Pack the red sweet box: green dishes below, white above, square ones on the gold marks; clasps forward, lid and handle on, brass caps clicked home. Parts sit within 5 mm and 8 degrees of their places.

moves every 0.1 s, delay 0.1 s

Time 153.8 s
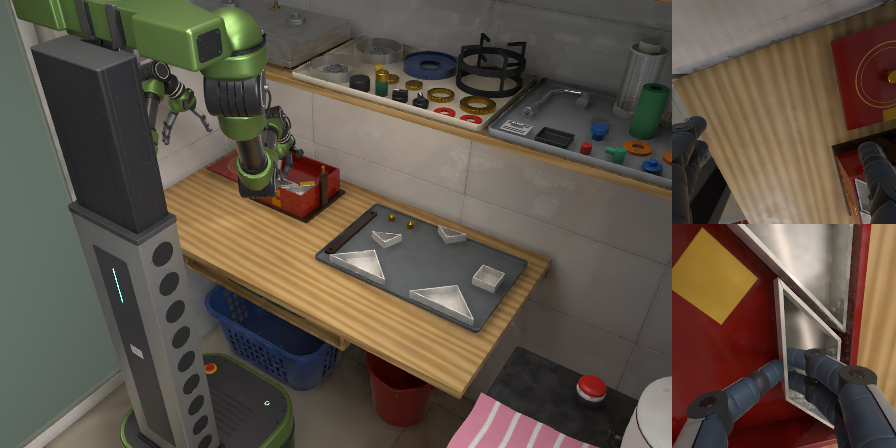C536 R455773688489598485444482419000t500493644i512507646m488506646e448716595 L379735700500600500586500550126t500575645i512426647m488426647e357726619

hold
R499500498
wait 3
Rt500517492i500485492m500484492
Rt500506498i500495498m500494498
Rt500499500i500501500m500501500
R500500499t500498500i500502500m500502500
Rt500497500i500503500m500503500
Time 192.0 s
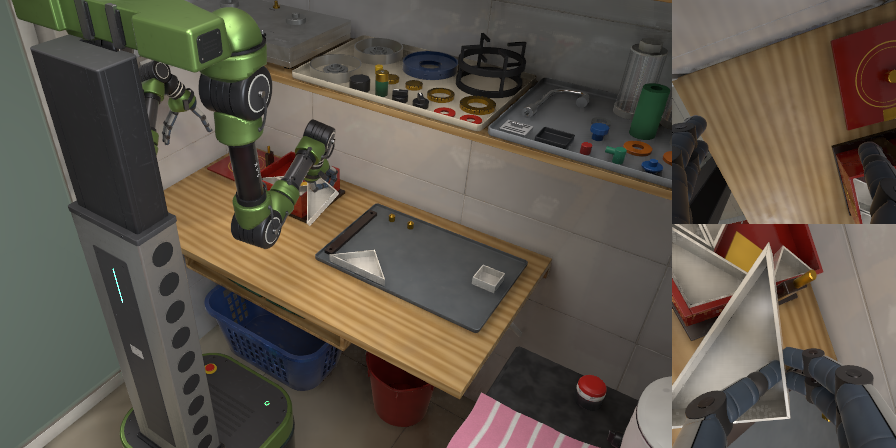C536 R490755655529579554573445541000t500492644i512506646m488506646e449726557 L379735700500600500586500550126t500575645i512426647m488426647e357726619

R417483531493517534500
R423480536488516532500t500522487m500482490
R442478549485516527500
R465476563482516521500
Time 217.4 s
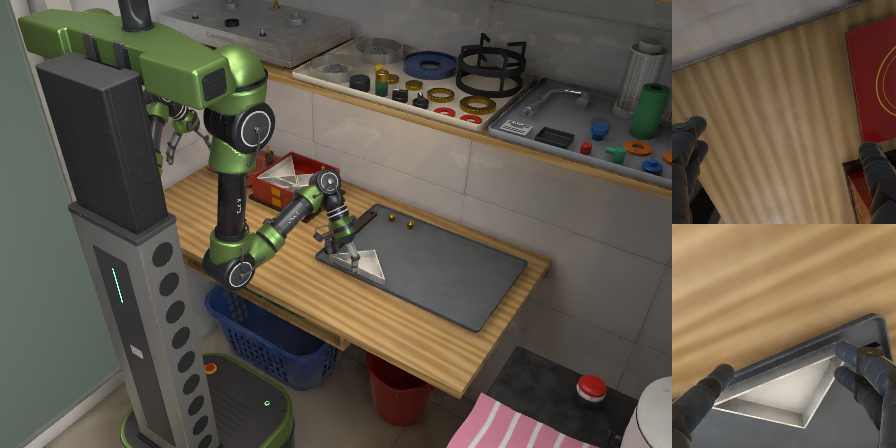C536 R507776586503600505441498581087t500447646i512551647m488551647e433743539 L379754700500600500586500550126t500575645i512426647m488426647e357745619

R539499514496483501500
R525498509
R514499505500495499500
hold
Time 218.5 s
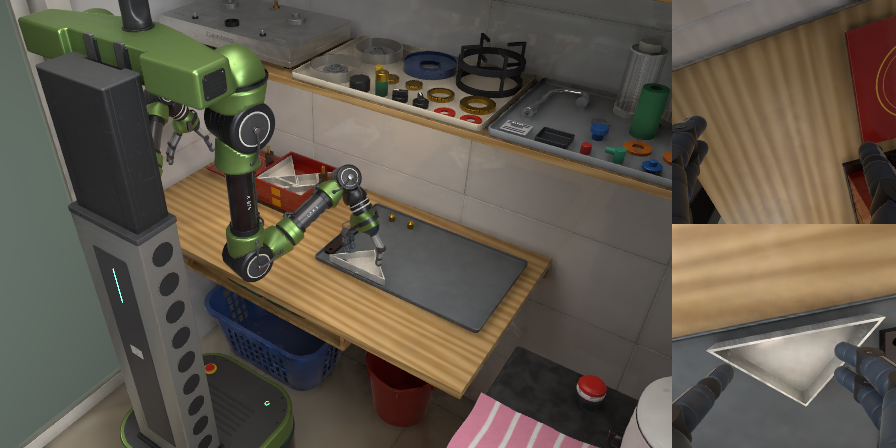C536 R520776590500600500426500568087t500447646i512551647m488551647e443745549 L379754700500600500586500550126t500575645i512426647m488426647e357745619

hold
hold
hold
R500512499
R500525499
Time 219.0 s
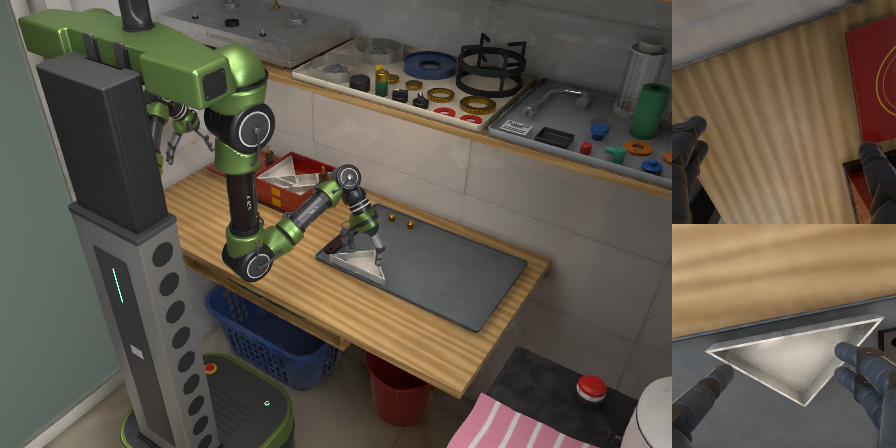C536 R519776590500600500426500568087t500447646i512551647m488551647e443745549 L379754700500600500586500550126t500575645i512426647m488426647e357745619

R499533499
R499532499
R499522499
hold
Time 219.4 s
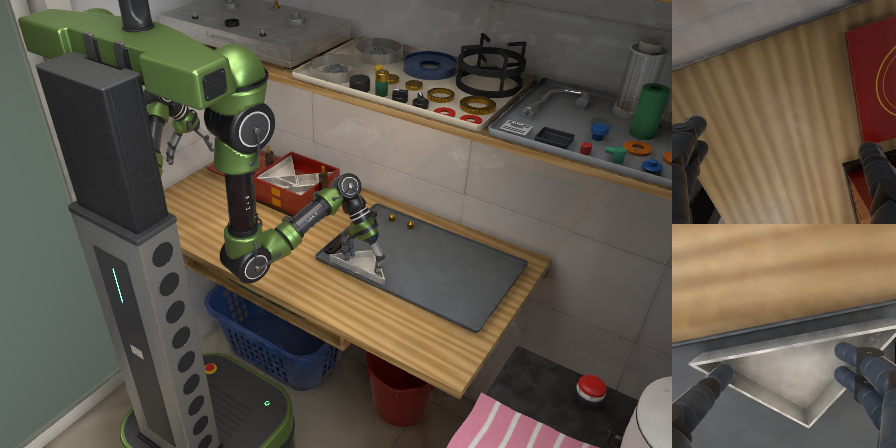C536 R519785590500600500426500568087t500447646i512551647m488551647e441744548 L379754700500600500586500550126t500575645i512426647m488426647e357745619

hold
hold
hold
Rt500495500i500505500m500505500
Rt500487500i500513500m500513500
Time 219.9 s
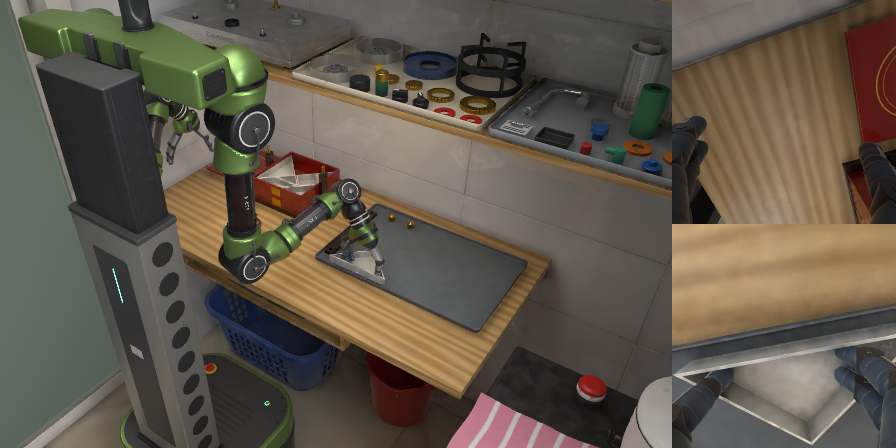C536 R519788590500600500426500568087t500447646i512551647m488551647e441744547 L379754700500600500586500550126t500575645i512426647m488426647e357745619

Rt500484500i500516500m500516500
hold
Rt500488498i500507499m500512498
Rt500487497i500504499m500514497
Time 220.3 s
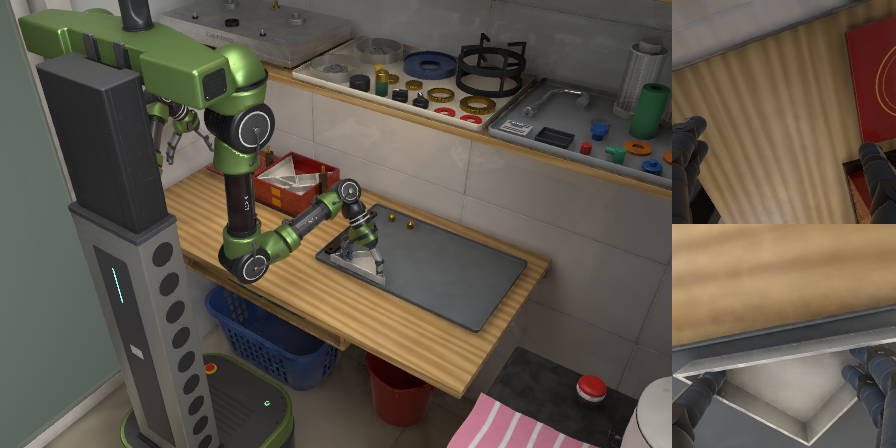C536 R519788590500600500426500568106t500440647i512566647m488559649e441744547 L379754700500600500586500550126t500575645i512426647m488426647e357745619

R500499499t500486496m500516496
R500491499t500485496m500517495
R500481499t500484495i500503499m500519494
R500472499t500483494m500521493
R500469500t500482493m500523492
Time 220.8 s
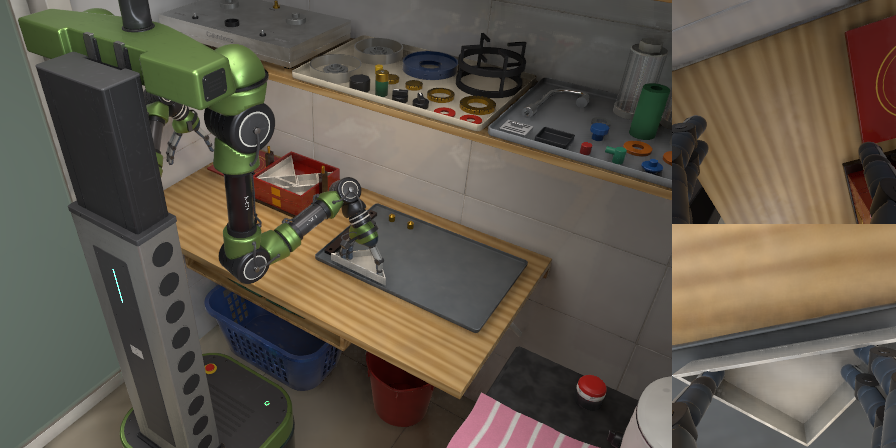C536 R519786590500600500427500568109t500438648i512567647m488558650e441744548 L379754700500600500586500550126t500575645i512426647m488426647e357745619

R500476500t500481493m500525491
Rt500479492m500526490
R499494499t500479492m500528489
Rt500477491i500504499m500530488
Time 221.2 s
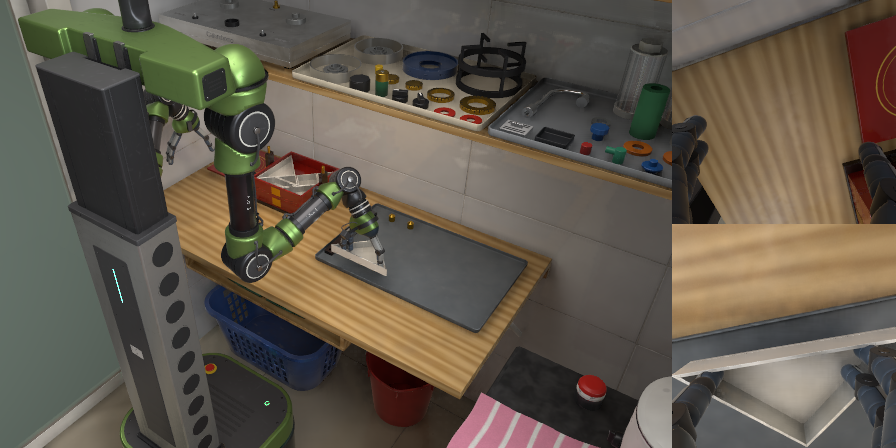C536 R519778590500600500427500568109t500437648i512567647m488558650e442745549 L379754700500600500586500550126t500575645i512426647m488426647e357745619

Rt500476490m500532487
Rt500475490m500533486
Rt500475489m500535485
R500500499t500474488m500536483 L499497499
Rt500473487m500538482e499494499 L499494499e500494500
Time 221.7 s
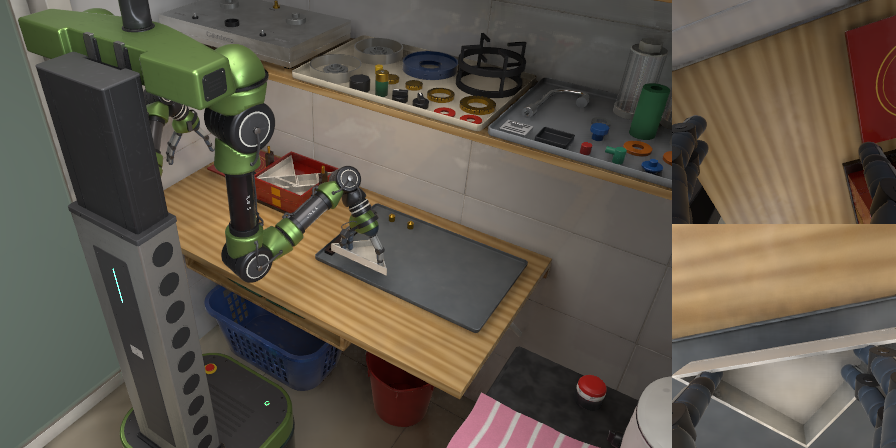C536 R519777590500600500427500568110t500436647i512567647m488558649e443745549 L379754700500600500586500550126t500575645i512426647m488426647e357745619

Rt500472487m500540481e498488498 L499488499e500488500
Rt500471487m500541480e497482497 L500484499e500482500
Rt500470486m500543479e496479497 L500480499e500479500
Rt500469486i500504498m500544478e496476497 L500477499e500476500
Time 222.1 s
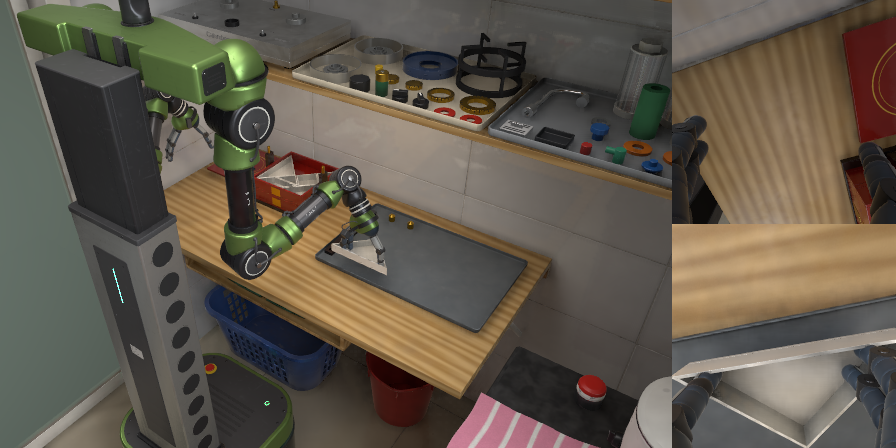C536 R519777590500600500426500568110t500436646i512568647m488559649e442742548 L379750700500600500586500550126t500575645i512426647m488426647e357742619

Rt500468485m500545477e496474497 L499474499e500474500
Rt500467485m500547476e497473497 L499474499e500473500
Rm500548475e497474498 L499474499e500474500
Rt500466484m500549474e498476498 L500476499e500476500
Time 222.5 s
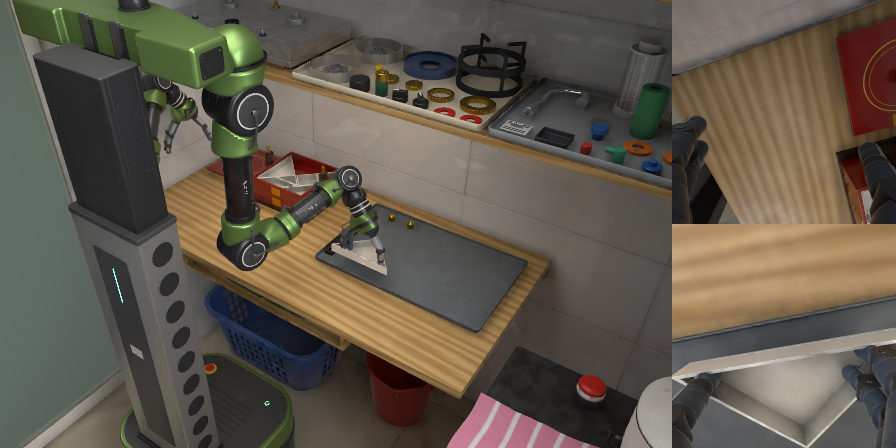C536 R519777590500600500427500568110t500436647i512568646m488559649e441734547 L379742700500600500586500550126t500575645i512426647m488426647e357734619

Re498479498 L500479499e500480500
R499499499t500465483e499484499 L500484499e500484501
Rt500464482e499489499 L499489499e500489501
hold
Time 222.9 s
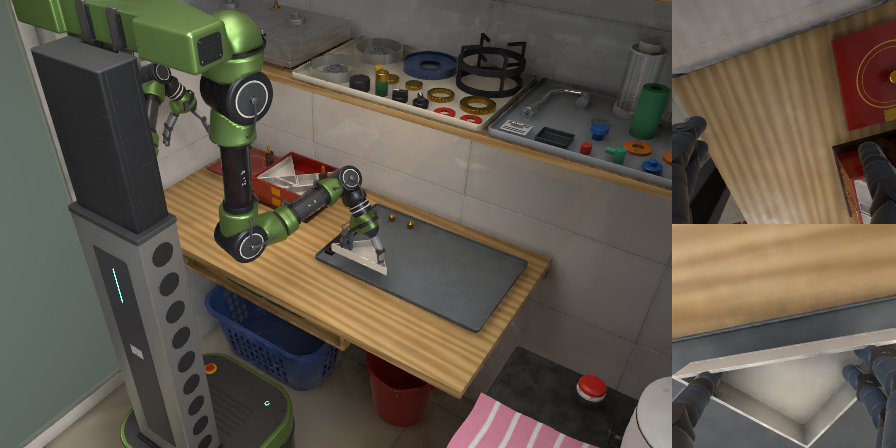C536 R519778590500600500427500568110t500436647i512568646m488559649e440727547 L379736700500600500586500550126t500575645i512426647m488426647e357727619

Ri500505499
hold
hold
R489492507500505500500
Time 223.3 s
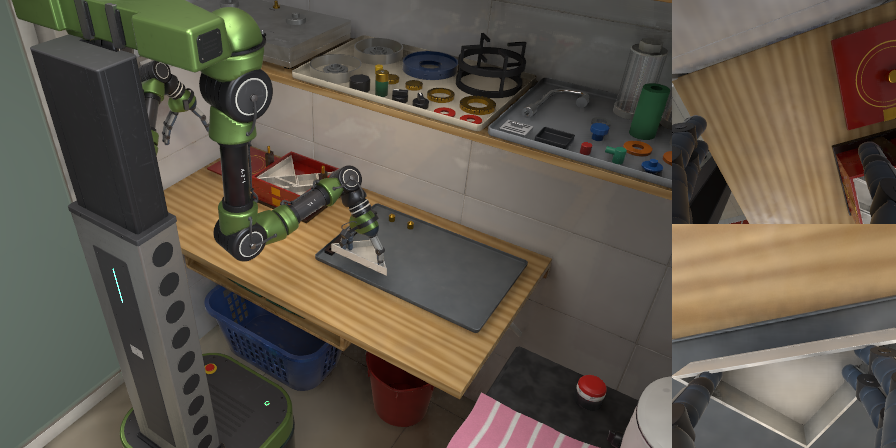C536 R519778590500600500427500568111t500436647i512568647m488559649e440726547 L379735700500600500586500550126t500575645i512426647m488426647e357726619

R478486516501511500500
R468479530503518498500
R465475543506521495500
R472473557512520491500
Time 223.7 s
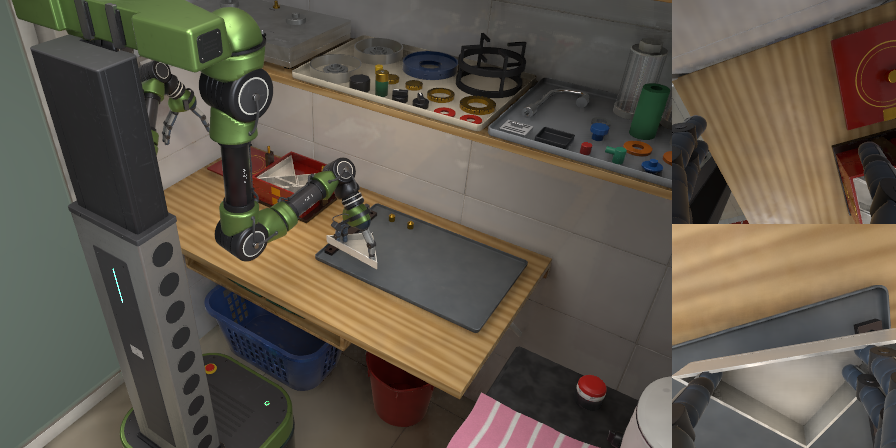C536 R514774594501600501433500574111t500436647i512568647m488559649e441726547 L379735700500600500586500550126t500575645i512426647m488426647e357726619

R482472569518516489500
R488473576524514489500
R488473579528514491500i500505498
R484473579531516494500
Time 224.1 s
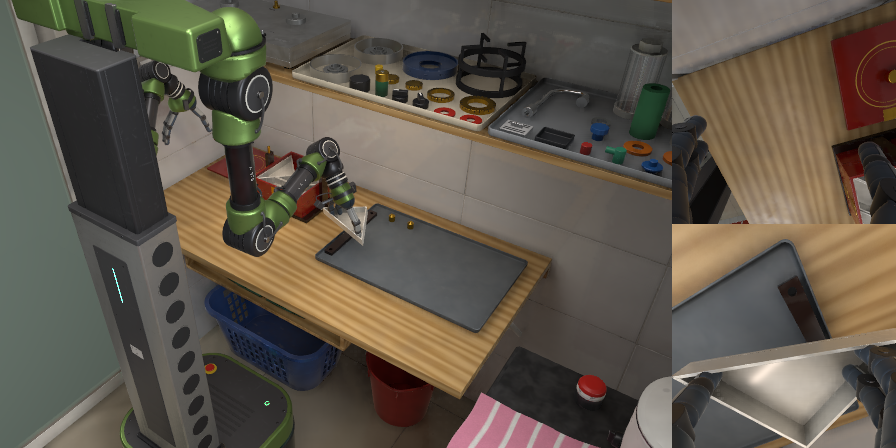C536 R508765618516597518450492586111t500436647i512568647m488559649e445726550 L379735700500600500586500550126t500575645i512426647m488426647e357726619

R479473578533519499500
R473473575535523506500
R467473572536527512500
R461475566535530519500
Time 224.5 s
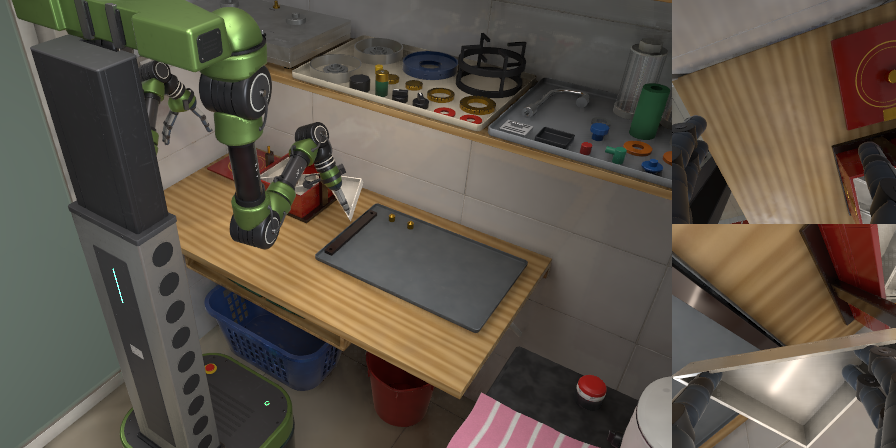C536 R502757643525585546469462587111t500436647i512568647m488559649e449726556 L379735700500600500586500550126t500575645i512426647m488426647e357726619

R457476559532532525500 L500499499
R453478549527534531500i500505498
R450479540522534535500
R447482531516534539500
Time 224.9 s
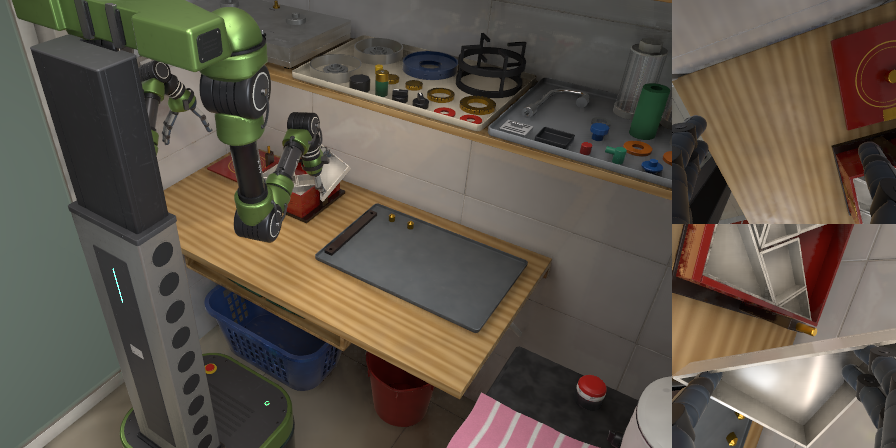C536 R489750663525572564511432572111t500436647i512568647m488559649e450725562 L379735700500600500586500550126t500575645i512426647m488426647e357726619

R445483524511533541500
R442484517504533543500
R440484512497532544500
R440484508490531543500
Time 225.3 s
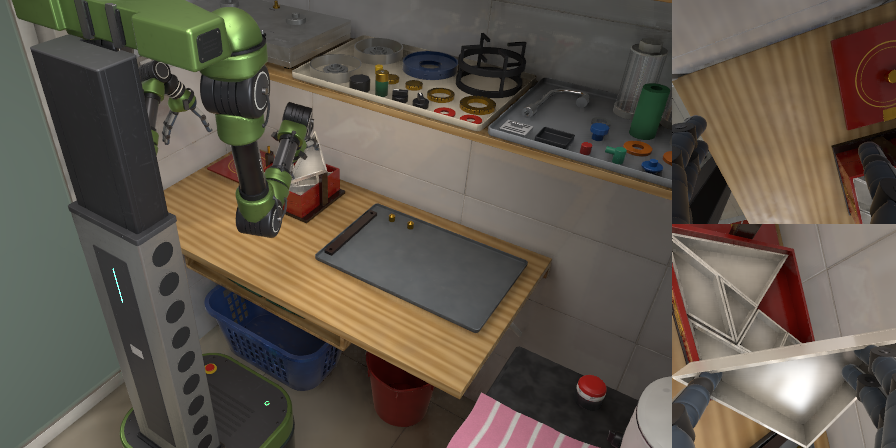C536 R472745671518573565563440550111t500436647i512568647m488559649e451725566 L379735700500600500586500550126t500575645i512426647m488426647e357726619

R443485506484530541500
R455489508477531536500
R471494512471532530500
R495503516467534522500i500506498
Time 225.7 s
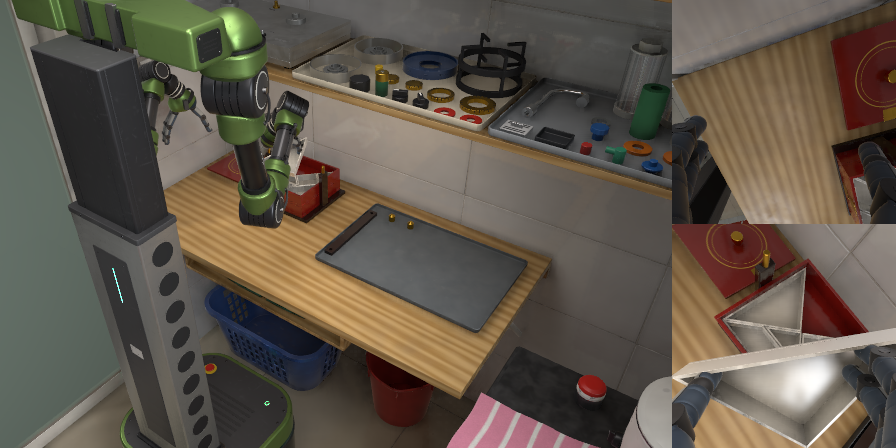C536 R455741674504588548594481528111t500436647i512568647m488559649e452723573 L379735700500600500586500550126t500575645i512426647m488426647e357726619

R516512521465536514500
R530519530468538508500
R536523541473541504500
R535525552482542503500
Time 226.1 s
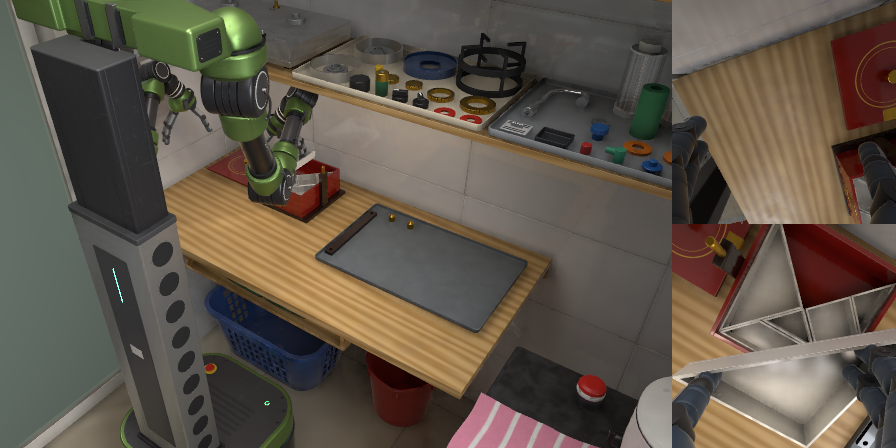C536 R460746681499599513600502491111t500436647i512568647m488559649e456717590 L379735700500600500586500550126t500575645i512426647m488426647e357726619

R532526560491542501500
R529527559497537500500
R527526554500532499500
R523523543501524499500
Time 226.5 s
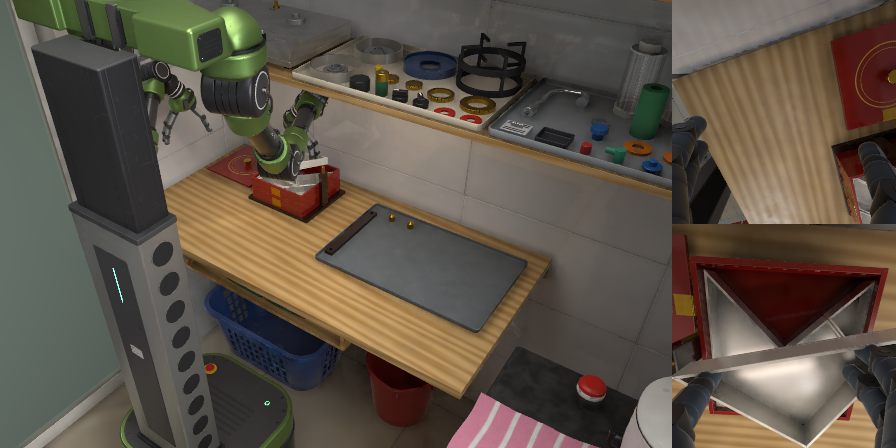C536 R469754697499600500588500453111t500436647i512568647m488559649e462708606 L379735700500600500586500550126t500575645i512426647m488426647e357726619

R519519533502517499500
R512513520502510499500
hold
hold
